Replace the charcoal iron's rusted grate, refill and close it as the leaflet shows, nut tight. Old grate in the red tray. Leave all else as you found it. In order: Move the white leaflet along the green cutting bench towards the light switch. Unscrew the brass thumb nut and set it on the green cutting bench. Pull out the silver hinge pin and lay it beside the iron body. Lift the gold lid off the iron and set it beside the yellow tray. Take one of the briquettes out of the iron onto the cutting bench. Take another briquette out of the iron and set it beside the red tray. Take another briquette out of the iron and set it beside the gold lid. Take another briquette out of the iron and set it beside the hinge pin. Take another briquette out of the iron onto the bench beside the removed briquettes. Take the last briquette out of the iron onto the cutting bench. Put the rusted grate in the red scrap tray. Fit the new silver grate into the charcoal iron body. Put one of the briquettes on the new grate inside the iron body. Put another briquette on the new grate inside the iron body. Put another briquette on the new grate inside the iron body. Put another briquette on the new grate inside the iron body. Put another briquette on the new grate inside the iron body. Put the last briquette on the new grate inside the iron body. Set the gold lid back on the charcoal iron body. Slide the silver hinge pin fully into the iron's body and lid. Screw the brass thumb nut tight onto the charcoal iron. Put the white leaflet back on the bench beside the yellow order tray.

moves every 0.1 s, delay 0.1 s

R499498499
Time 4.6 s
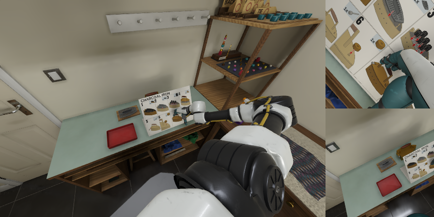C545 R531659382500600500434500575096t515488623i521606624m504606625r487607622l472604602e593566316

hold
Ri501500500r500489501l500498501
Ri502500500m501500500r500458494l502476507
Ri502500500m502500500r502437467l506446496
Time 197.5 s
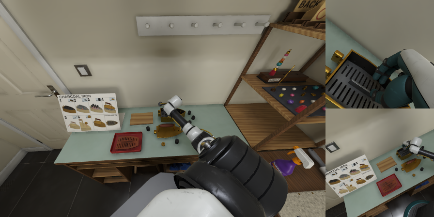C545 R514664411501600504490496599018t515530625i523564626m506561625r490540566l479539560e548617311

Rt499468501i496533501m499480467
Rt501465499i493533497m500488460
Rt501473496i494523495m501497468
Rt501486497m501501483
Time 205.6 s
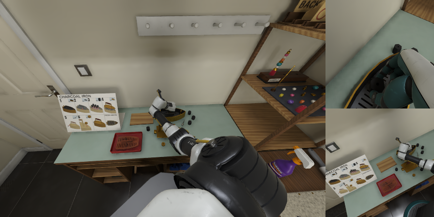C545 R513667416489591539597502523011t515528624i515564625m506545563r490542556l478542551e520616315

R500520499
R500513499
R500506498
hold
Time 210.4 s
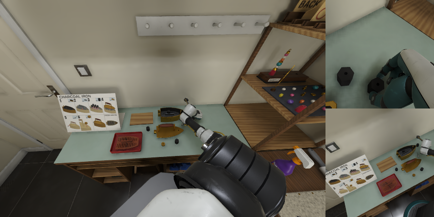C545 R566680405492597525595500530014t515526624i515566625m507544574r490540566l478539559e561614308

Ri500496499
Rt501508498i502491497m500500497r500500497l501500498
Rt501513497i502486496
R500492499i502488496m500500497r500500497l501500497
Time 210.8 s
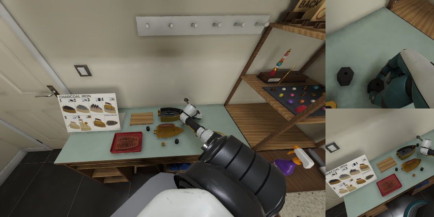C545 R566680405492597525595500530012t515527624i516564625m507544572r490540565l479539558e561614308

R500480499t501514496i501488496m500500497r500500497
R495465500m500500497r500500497l500500498
R487453499i502488497m500500497r500500497l500500498
R474450499500501500500m500500497r500500497l500501498
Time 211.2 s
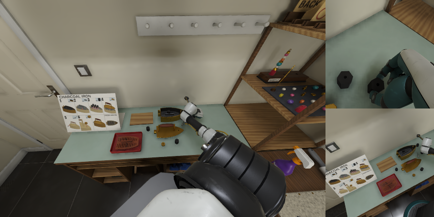C545 R565672406492596525595500530011t515528624i515564625m507544568r490540561l479540555e566611308

R460457499
R447470500499502500500i502486496m500500497r500501497l500501498
R438482500499502500500
R436491500500502500500t502512497m500500497l500501498
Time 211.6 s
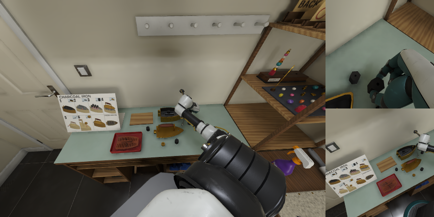C545 R550657405493597525596500528011t515528624i516565625m507544565r490541558l479541553e556614311

R436497500500502500500
R437500500500502500500m500501499r500501499
R438504500500502500500
R447508499
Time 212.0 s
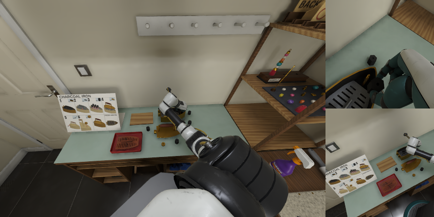C545 R527657406494597525597500525012t515528624i516564625m507545563r490541557l478542551e532618312

R462511499501501500500r499502499
R480510499
R492505499
hold
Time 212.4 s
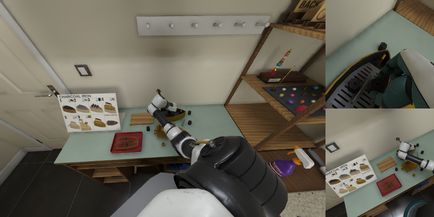C545 R514661406494597526597500524012t515528624i516564625m507545563r490543556l478542551e522618312

hold
hold
hold
R500508498499500500500
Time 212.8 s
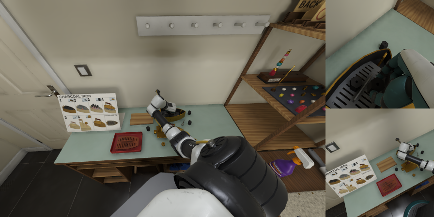C545 R513661406494596526597500524012t515528624i516564625m507545563r490543556l478542551e522618312

R500518498
R500526497
R500525498
R500520498
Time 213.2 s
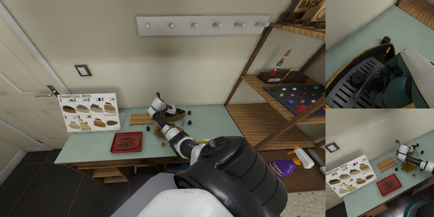C545 R513670405494597525597500524012t515528624i516564625m507545563r490543556l478542551e520618312

R500514499500500500500
R500507499
hold
hold
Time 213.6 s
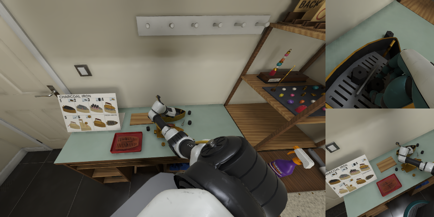C545 R513674406494597525597500524012t515528624i516564625m507545563r490543556l478542551e519618312

hold
Rt501506498i500493498
Rt500501500i500499500
Rt500498500i500502500
Rt500497500i501504500
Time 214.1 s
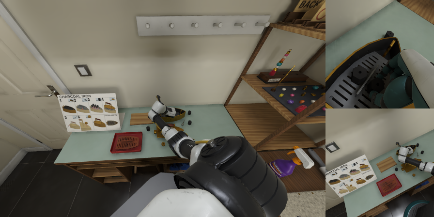C545 R513674406494597524597500524014t515527624i515565625m507545563r490543556l478542551e519618312

hold
Rt500498500i500502500
Ri499502500m500499505r500498504l500499502
Rm500499506l501498505
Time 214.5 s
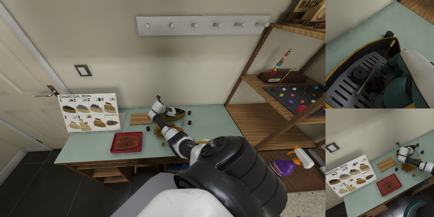C545 R513674405494597524597500524018t515524624i516568625m507545563r490543556l478542551e519618312

R500492498m500500506r500498507l500499504
R500481498m499500506r500500504
R508472497498497499500m499499505r500500504l500500502
R522470494494492498500
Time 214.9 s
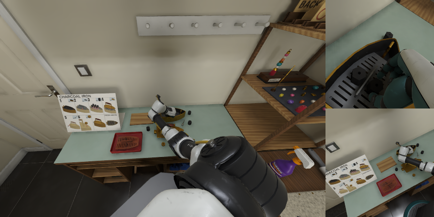C545 R513670405494597524597500524019t515524624i515570625m506544571r490541563l478540556e521618312

R538477489489485496500m500500502r500500502
R549487486486480496500r500500502l501500502
R556497483483477495500
R558503483483476495500r500499501
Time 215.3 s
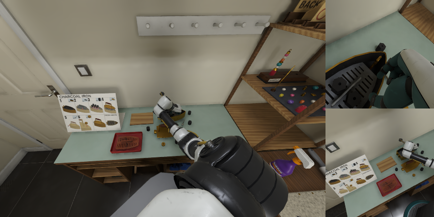C545 R528664401495599509590501543018t515524624i515570625m506543574r490541565l478540558e541619310

R557507483483476495500l500499501
R554511484484477495500
R545513486486481496500
R532515490491487497500
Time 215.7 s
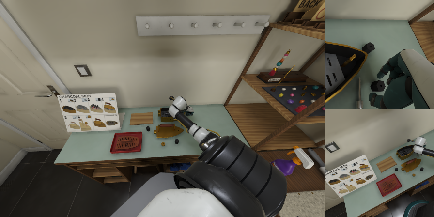C545 R549667394502599487573507568018t515524624i515570625m506543574r490540566l478539559e562613308

R517512494495493498500
R506506497
hold
R499499499
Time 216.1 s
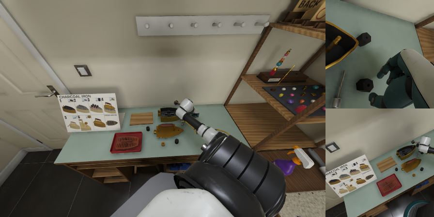C545 R556671392506598480567511574018t515524624i515570625m506543574r490540566l478539559e565612307

hold
hold
hold
R498507500t500498500i500502500
R498516500
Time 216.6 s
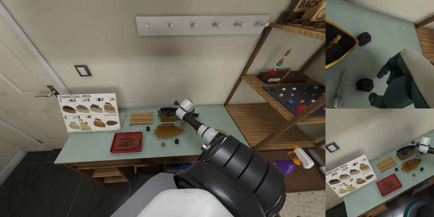C545 R556672392506598481567510573019t515524624i515570625m506543574r490540566l478539559e565613307

R498520500
R499517500
R499509500
hold
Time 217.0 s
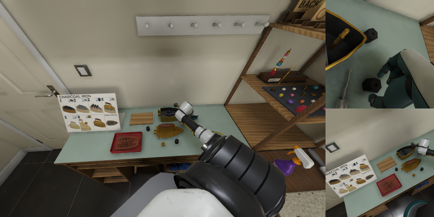C545 R556679392506598480567511573021t515522624i515572625m506544574r490540566l478539559e560615306

hold
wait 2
Rt500504500i500495500
hold
Ri500495500
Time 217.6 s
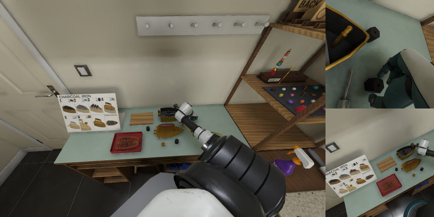C545 R556680392506598481567510573018t515524624i515570625m506544574r490540566l478539559e560615306

Rt500503500i500495500
Rt500503501
hold
Rt500503499i500495498
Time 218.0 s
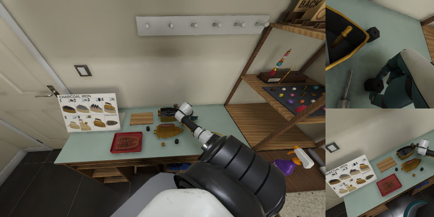C545 R556679392506598481567510573014t515526625i515566626m506544574r490540566l478539559e560615306

Rt501509497i501490497m500500497r500500497l501501498
R499497499t501513496i502486496
R499489499m500500497r500500497l501501497
R498479500t501513496i502487496m500500497r500500497
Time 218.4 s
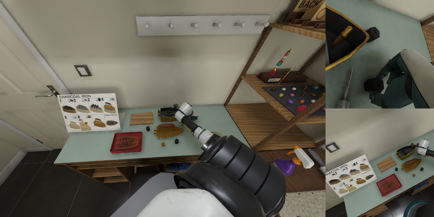C545 R555679392506598481567510573012t515527624i515564625m506544572r490540564l479540557e561615306

R488469505500499500500i502487496m500500497r500500497l500500498
R476464510500498500500t501513497m500500497r500500497l500500498
R463464516500498500500m500500497r500500497l500500498
R458467518500498500500
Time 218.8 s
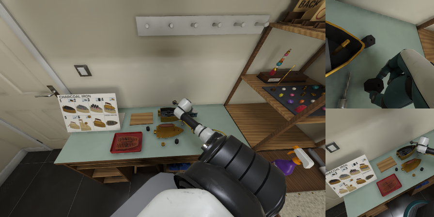C545 R550668395506598481566510574012t515528624i515564625m506544568r490540560l479540555e558614310

R454471519500497500500m500500497r500501497l500501498
R454474519500497500500
R454482519500497500500m500500497l500501498
R458492518500498500500
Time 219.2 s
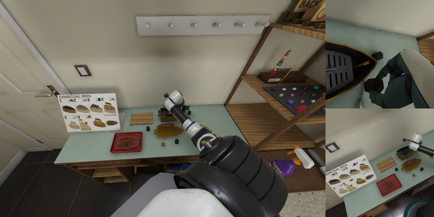C545 R533658402507598481563510577012t515528624i515564625m506544565r490541557l478541552e540614317

R470504512500498500500m500501498r500501499l500501499
R484511506
R495510501
Rr499502499
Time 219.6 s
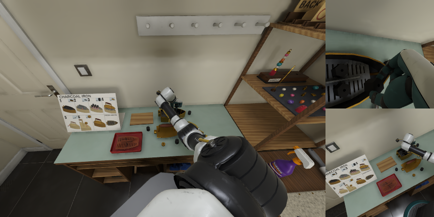C545 R524660407507598481562511578012t515528624i515564625m506545562r490541556l478542551e530613319

hold
hold
hold
R500508498501500498500
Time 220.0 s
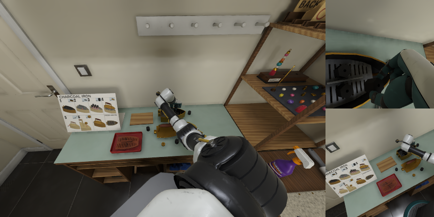C545 R523661407507598481562511578012t515528624i515564625m506545562r489543556l478542551e530613319

R500518497502500497500
R500526497502500498500
R500525498
R500520498
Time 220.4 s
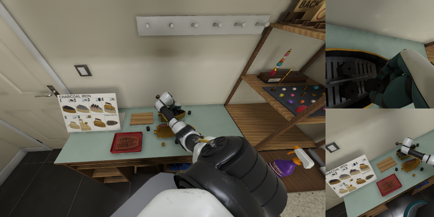C545 R523669407509598483562508578012t515528624i515564625m506545562r489543556l478542551e528614318

R500514498
R500507498
hold
hold
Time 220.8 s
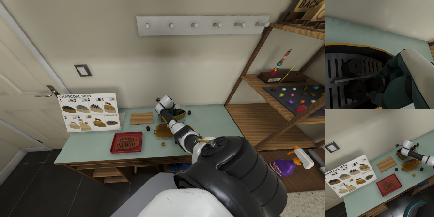C545 R523674407509598483562508578012t515528624i515564625m506545562r489543556l478542551e526614318

hold
Rt500507498i501493498
Rt499500500i500499500
Rt500498500i500502500
Rt500496500i500504500
R500498499
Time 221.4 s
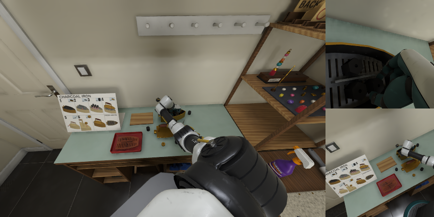C545 R523674407509598483562508578015t515526624i515566625m506545562r489543556l478542551e526614318

Rt500498500m500500501
Ri500502500m500499505r500499502l500500503
Rm500498507r500498506l501498505
R500491499m500498508r500498505l501497506
